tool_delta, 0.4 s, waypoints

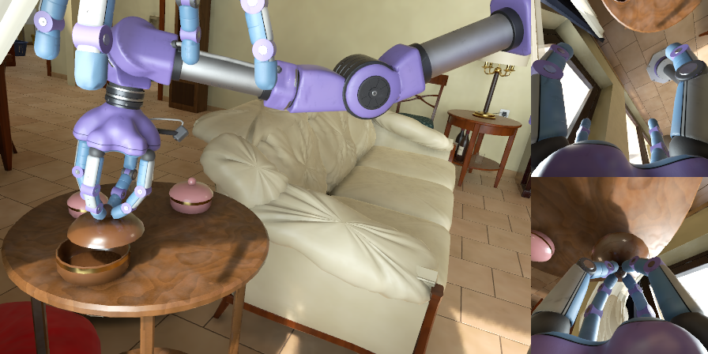R -240 335 663, -13 99 -9, -21 -12 -97, 18, tips 0 -17 178, 19 1 178, 0 21 179, -19 0 178. L -103 46 415, 0 100 0, 16 0 99, 195, tips 0 110 179, 110 0 179, 0 -110 179, -110 0 179. Camera 452, 4 35 93, 99 -11 0

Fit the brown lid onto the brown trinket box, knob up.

R488519506500499500485t500520488i474500484m499469481r528501482 L500500500500500500500
